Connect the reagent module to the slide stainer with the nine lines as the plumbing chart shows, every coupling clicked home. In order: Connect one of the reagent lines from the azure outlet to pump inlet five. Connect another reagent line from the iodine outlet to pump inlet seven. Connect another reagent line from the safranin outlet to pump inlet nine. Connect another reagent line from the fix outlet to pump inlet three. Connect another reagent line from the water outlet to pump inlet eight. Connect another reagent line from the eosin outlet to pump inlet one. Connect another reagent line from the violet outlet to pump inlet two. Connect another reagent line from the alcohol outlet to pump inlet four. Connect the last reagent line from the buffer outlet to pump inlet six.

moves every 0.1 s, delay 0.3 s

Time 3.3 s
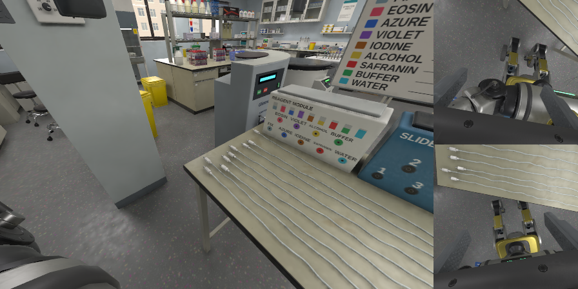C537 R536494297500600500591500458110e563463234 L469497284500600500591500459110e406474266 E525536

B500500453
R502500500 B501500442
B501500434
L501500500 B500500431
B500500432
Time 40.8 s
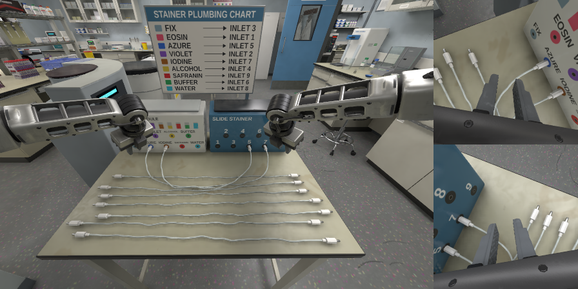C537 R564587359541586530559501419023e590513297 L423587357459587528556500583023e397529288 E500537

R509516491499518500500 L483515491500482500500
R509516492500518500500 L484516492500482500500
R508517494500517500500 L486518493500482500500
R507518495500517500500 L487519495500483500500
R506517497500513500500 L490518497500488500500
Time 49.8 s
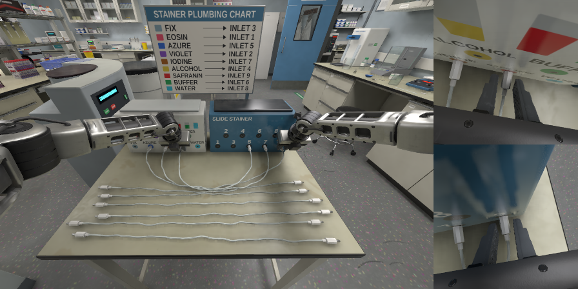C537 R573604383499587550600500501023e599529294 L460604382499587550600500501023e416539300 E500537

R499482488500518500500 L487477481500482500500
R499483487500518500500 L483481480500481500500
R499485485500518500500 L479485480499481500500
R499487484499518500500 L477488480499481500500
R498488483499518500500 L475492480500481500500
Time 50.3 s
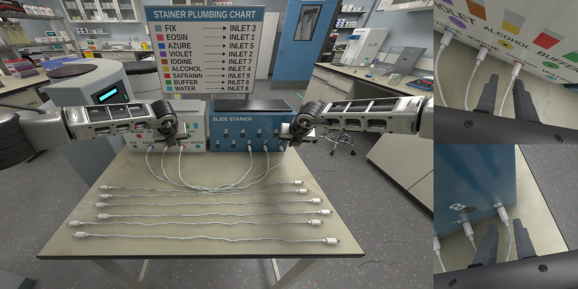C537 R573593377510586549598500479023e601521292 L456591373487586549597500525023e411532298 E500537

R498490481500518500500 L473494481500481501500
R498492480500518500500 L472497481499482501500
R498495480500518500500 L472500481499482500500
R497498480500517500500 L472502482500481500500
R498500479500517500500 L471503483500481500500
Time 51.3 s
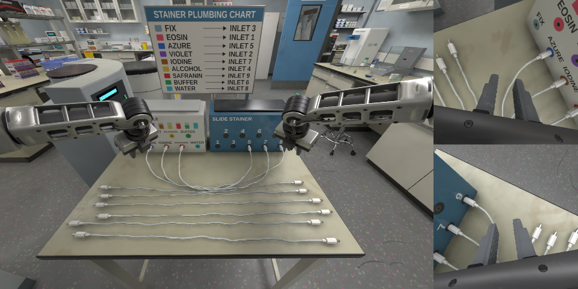C537 R572586356539587532563500422023e598513292 L427587352459586529556500583023e398529289 E500537

R500514483500518500500 L473512484500481501500
R501516485499518500500 L473514484500481500500
R501518487499517500500 L475516485500482500500
R502519490500517500500 L477518486500482500500
R504519493500517500500 L481520486500483500500
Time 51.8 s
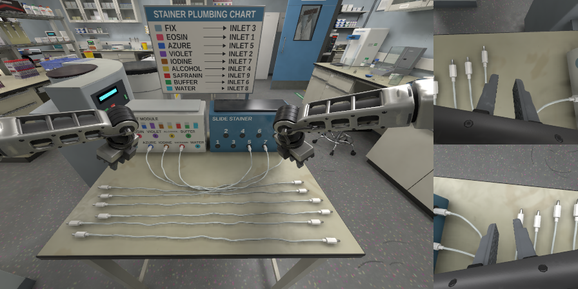C537 R571592346547587517533501406023e595514294 L412593343451586512524500597023e392531284 E500537

R504518496500512500500 L486518489500489500500e496503495
R503515497500507500500 L492514493
R502509499e502509500 L496508496
R501503500
hold
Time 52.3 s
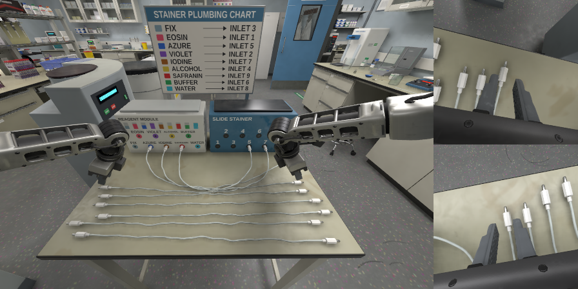C537 R573603342550587503506500400023e592520297 L402603336450587498497500600023e389536280 E500537

hold
R504505501 L497505501500502500500
R507511501500500501500 L494512501500504500500
R507516500 L493516500499504500500
R505516500 L495516501500503500500
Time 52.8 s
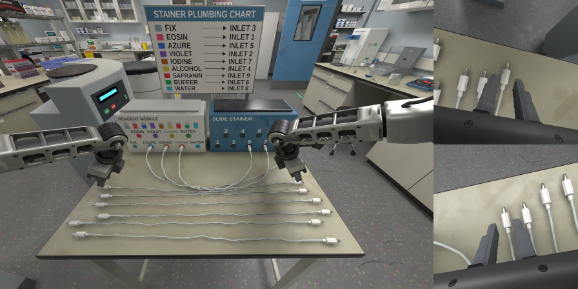C537 R573604342550587502504500400023e592522297 L401604335450587499497500600023e388536279 E500537

R503514500 L498514501
R501510500 L499510500
R500505500
hold
L500500500
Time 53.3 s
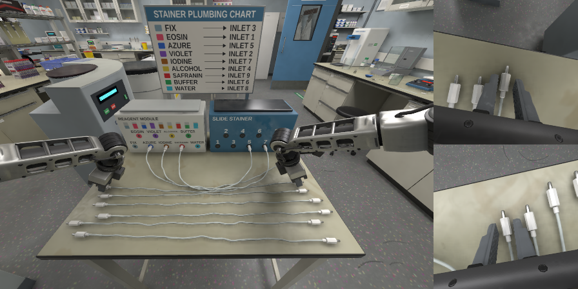C537 R576611342549587502504500400023e593526298 L398612336450587501502500600023e388538279 E500537

R500500500500500500477 L500500500500500500477
hold
hold
hold
hold
hold
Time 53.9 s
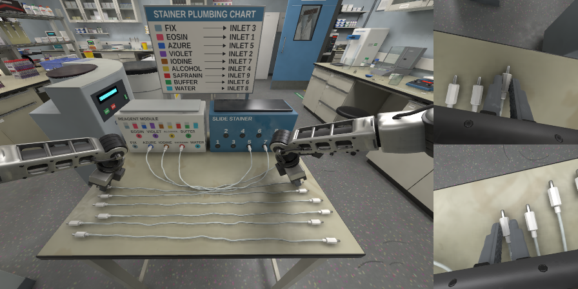C537 R576612342549587502504500400012e593527298 L398612336450586501502500600012e388539279 E500537

R499490503500499500500 L501491504500502500500
R496479506500497500500 L501483507500505500500
R493472508500491500500 L502478509500511500500
R490470509500485500500 L502478509500516500500
R485470510500482500500 L502478510500517500500
R482472509500482500500 L502478510500517500500
R478475509500481500500 L503477510500518500500
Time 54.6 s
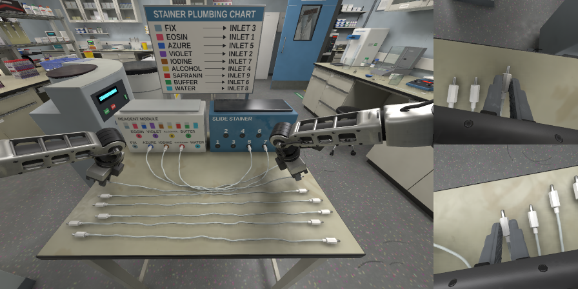C537 R575605344549587505511500401012e593523297 L399606338450587505511500599012e387536278 E500537

R475477508500481500500 L503478510500518500500
R473480508500482500500e490486502 L504479511500518500500
R471484509500482500500 L504479512500518500500
R469488509500481500500 L505480513500518500500
R468491509500481500500 L506482515500517500500
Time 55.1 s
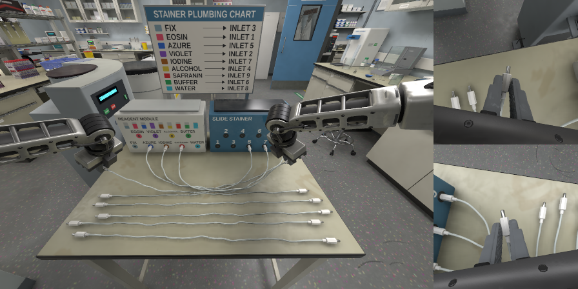C537 R564590349544587522544500410012e592515296 L400594344455587522543500590012e384532274 E500537

R468494510500482500500 L507487518500517500500
R467497511500482500500 L507494520500518500500
R467501512500481500500 L506503521500518500500
R468504513501481501500 L506509521500518500500
R470508514501481501500 L505513520500518500500e503501504
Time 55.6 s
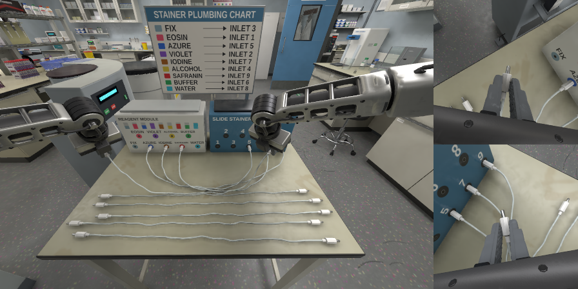C537 R547584354534587536573500431012e585511298 L403584352465587535571500571012e383529272 E500537

R471512515500481500500 L503516518500518500500
R474515517500482500500 L502517517501518500500
R477517518500482500500 L502518516500518500500
R481520519500481501500 L501518516500518500500
R485523520500481501500 L501518516500517500500
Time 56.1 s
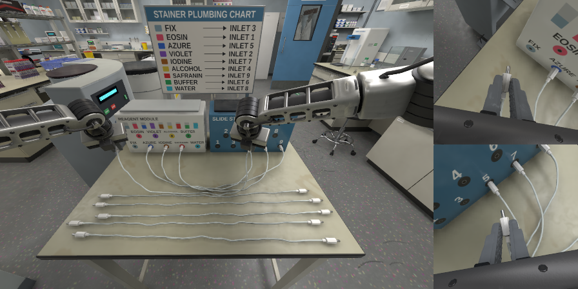C537 R530587361519587546592500461012e578514302 L406589363478587545591501542012e385530275 E500537

R490524520501484500500 L501518516500517500500
R494523519501487500500 L501518515500516500500
R497518515500492500500 L500515512500510500500
R499513511 L500511509
L500505505
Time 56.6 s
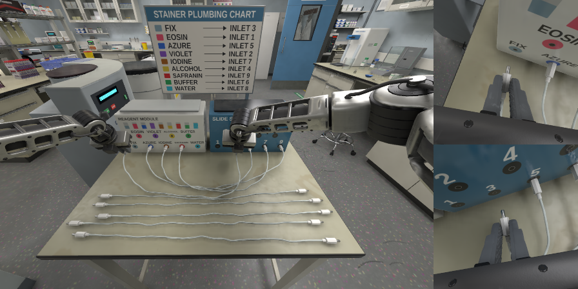C537 R520598372503587550600500494012e573524305 L406599372494587549599501510012e387534278 E500537

R500502501
hold
R500500500
hold
R500500501 L500500501
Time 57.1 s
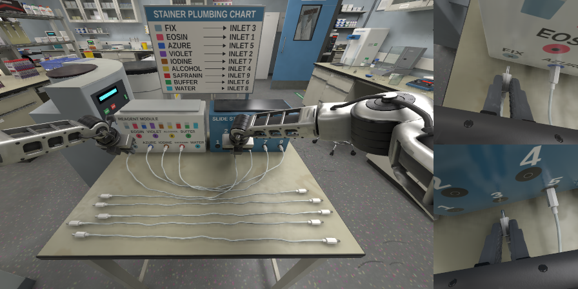C537 R519604377499587550600500501012e570529306 L407604376499587550600501501012e390537281 E500537

R500500505 L499500504
R500500509 L499500508501500499500
R500500510 L499500510
R500499508 L500500509
R500499508 L501500508
R500500508 L500500508
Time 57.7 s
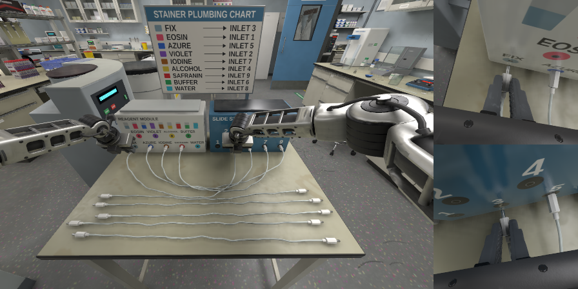C537 R519604380499587549600500501012e569530306 L406604378500586550600500502012e391538282 E500537

R500500510501500500500 L499500510
R500500512 L499500511
R500500513 L499500512
R500500514 L499500514
R500500514 L499500513502500500500
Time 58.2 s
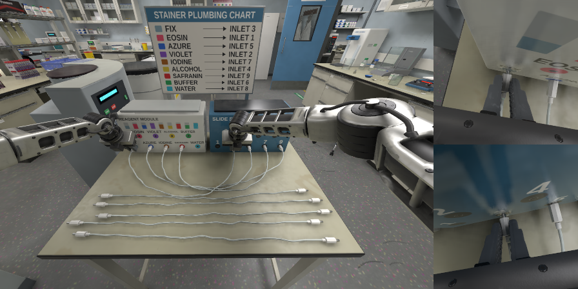C537 R519604383499587549600500501012e566532307 L406604382500587549600500501012e394539286 E500537

hold
hold
R500500504 L499500504
R500500499 L499500499
R500500498 L499500498
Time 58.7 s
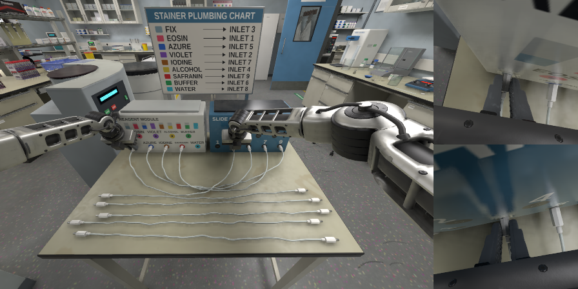C537 R519604385500588548600500501012e564533308 L406604384500588548600500501012e397539289 E500537

hold
hold
R500499499500500500511 L499499499500500500511
hold
hold
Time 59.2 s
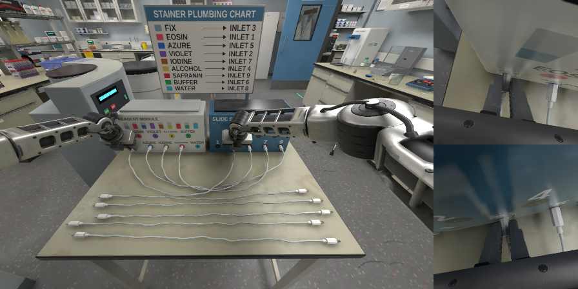C537 R519604384499587550600500501012e566532307 L406604382500586550600500501012e395539286 E500537

L501500500
R501499499 L501499499
R501491495500501500500 L500491495500499500500
R501482491500503500500 L500483491500496500500
R503476487500509500500e505478498 L500478488500491500500
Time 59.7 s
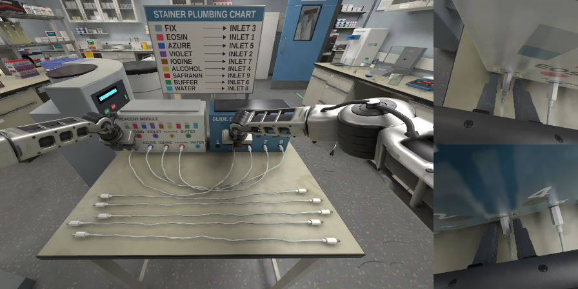C537 R519604383499587550600500501023e566532307 L406604382500587550600499501023e394539285 E500537

R506475483500515500500 L500479486500485500500
R511477480500518500500 L501481484500482500500
R515480479500518500500 L502482483500481500500
R519484478499518500500 L501484481500481500500
R521488478499518500500 L501487479499482500500
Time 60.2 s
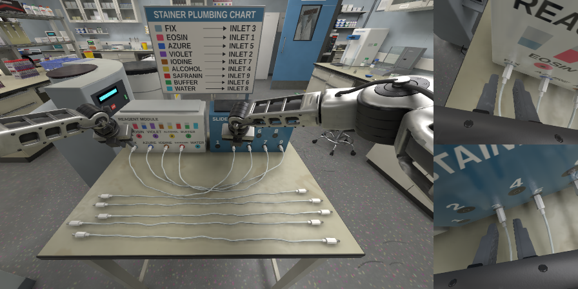C537 R521593377507586550599501485023e569523306 L406595376491586550598500518023e390534282 E500537

R523492478500519499500 L501490477499482500500e496489494
R524495478500519499500 L502492476500481500500e497491496
R525497478499518500500 L502494475500481500500
R526499479499518500500 L503497475500482499500
R526502480500518500500 L502499475500482500500
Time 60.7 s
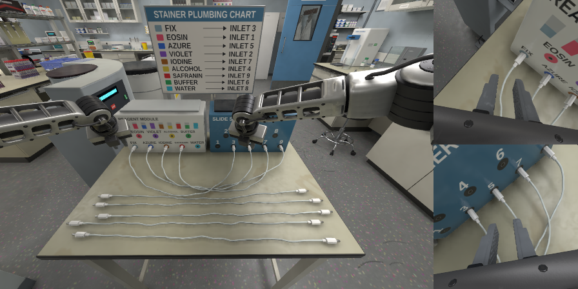C537 R532586365524586544588500452023e575515303 L407587365475586544586500551023e388528278 E500537

R526503480500518500500 L502501475499481500500
R527504480499519500500 L502504475499481500500
R526506480499519500500 L502506475500482500500
R526508481500518499500 L501508476500482500500
R526509481500518499500 L500510476500481500500
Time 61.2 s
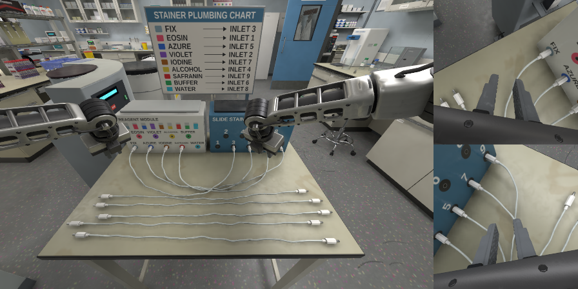C537 R547587353537587533566501425023e583513300 L408586351461587532563500577023e386528277 E500537

R525511481500518500500 L500512477499481500500
R525512481500518500500 L500513478499482500500
R524514482500518500500e511505495 L499515479500482500500
R523516483499518500500e509506496 L498517480500482500500
R521518484499518500500 L497518483500482500500
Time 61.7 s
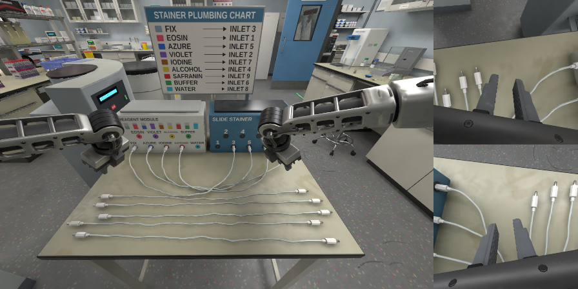C537 R561592343546587519537500407023e590514297 L409592338453586517533500595023e386530277 E500537

R518520486500516500500 L497519485500483500500
R513518489500510500500e509514497 L497518488500488500500e501504501
R508514493500504500500e509516497 L496515492500493500500
R504508496e506511498 L497507496
hold
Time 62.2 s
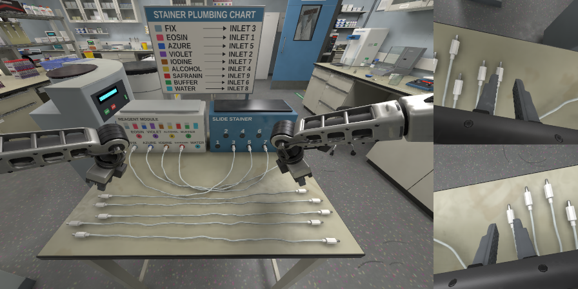C537 R572601334550587503506500400023e595518295 L407601328450586501501499600023e387534278 E500537

L500501500
hold
hold
hold
R502506501 L497505500499501499500
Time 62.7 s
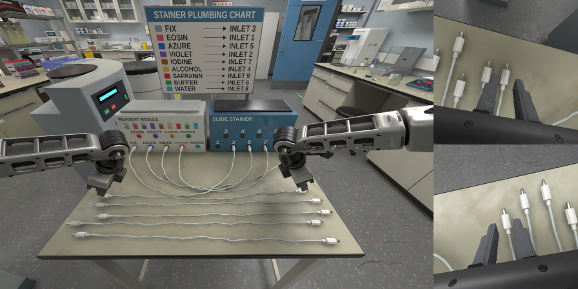C537 R574604333550587502504500400023e598523294 L407604326450586499497499600023e387534278 E500537

R505512501500499500500 L495511500
R506516501 L494515500
R505516501500499500500 L496516501500501500500
R502514500 L498513500
R500510500 L499510500
hold
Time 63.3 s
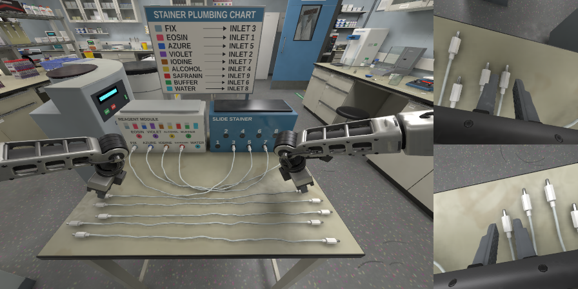C537 R576608333550587502505500400023e598525294 L405608327450587499497500600023e387536277 E500537

hold
R500500500500500500477 L500500500500500499477
hold
L500500500500500500500
hold
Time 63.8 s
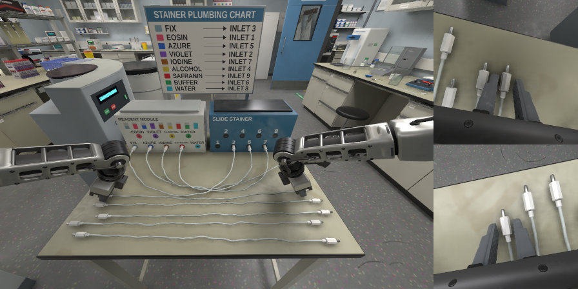C537 R576613333550587502505500400023e598527295 L404612327450587499498500600023e387537277 E500537

hold
hold
R500492504500498500500 L501492505
R499485508500496500500 L503482511500502500500
R498481510500491500500 L508474516500507500500
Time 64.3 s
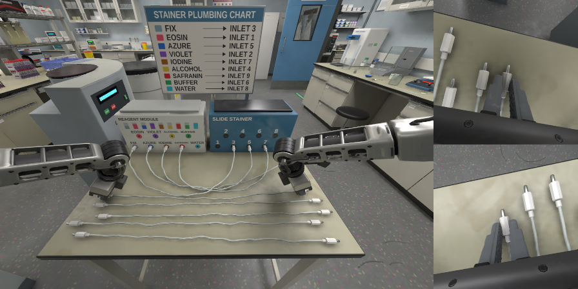C537 R576613333550587502505500400012e598527295 L404612327451587499498500600012e387537277 E500537

R498481511500486500500 L512471519500513500500
R498480511500484500500 L517470520500517500500
R498480511500484500500 L521472518500518500500
R498481511500483500500 L525475517500518500500
R497481511500483500500 L529478517500518500500
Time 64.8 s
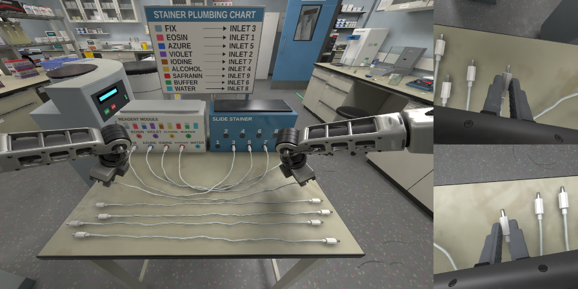C537 R575604338549587511522500402012e599523294 L408601334451587506512500599012e388534279 E500537

R496481511501484500500 L531481516500518500500
R496481511500484500500 L533484514500518500500
R496481511500483500500 L535486514500518500500
R496481512500484500500e504489493 L536489514500518500500
R495483512500484500500 L536492513500518500500
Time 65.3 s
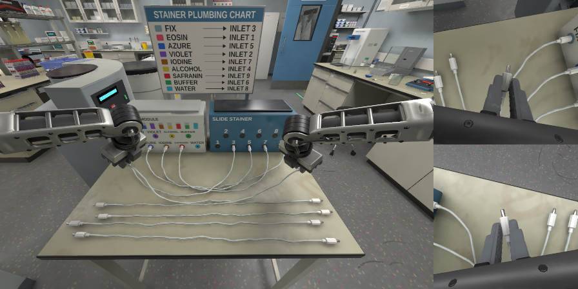C537 R574594344543587525551500414012e602518290 L423588343456587522545501589012e393528284 E500537

R493483513500483500500 L536495513501518500500e515494511
R493484515500483500500 L537497514501518500500
R493487516500484500500 L538499514500518500500
R492491518500484500500 L537503514500518499500
R492494519501484500500 L536506514500518499500
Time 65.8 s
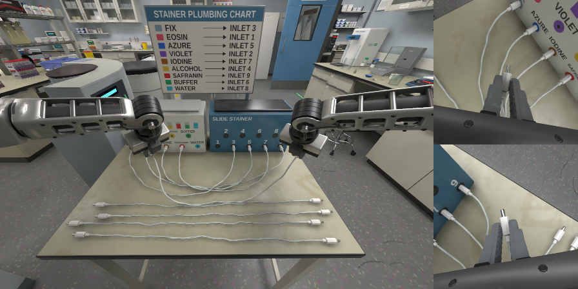C537 R571583351533587538576500434012e605513286 L443583351466587536573500569012e401525291 E500537

R492499520501483500500 L535508515500518500500
R494504521500483500500 L535510516500518500500
R495507521500484500500 L532514518500518500500
R496509520500484500500 L529518520501518499500
R497510519500483500500 L525521521501518499500
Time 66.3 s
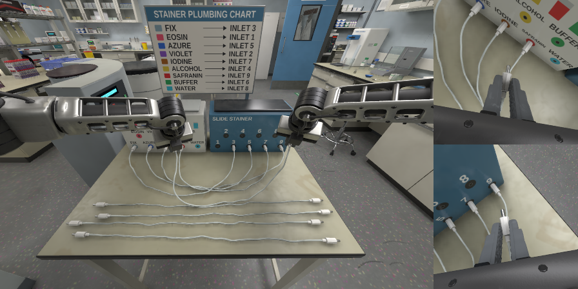C537 R566580361520586546592500461012e605512286 L463586359480587545592501540012e412526298 E500537

R498511519500483501500 L520524522500518500500
R498511519501484501500 L514524521500514500500
R498512517501487500500 L508522519500510500500
R499510514500492500500 L503518515
R500507511 L501513510
